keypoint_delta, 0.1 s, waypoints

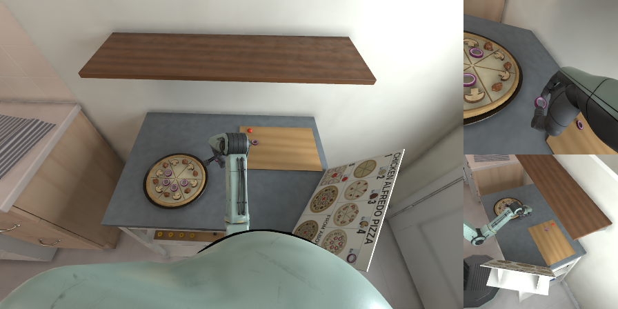R -56 712 498, 1 100 0, -41 0 91, 13, tips 22 34 129, 23 77 130, 8 53 80, -13 50 71. Base. Head 26 54. Camera 772, 0 81 59, 100 0 0

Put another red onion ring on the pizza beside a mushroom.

R430501478501501505496501493t500501499i500498499m500500500r500499501 B501500500 E499500
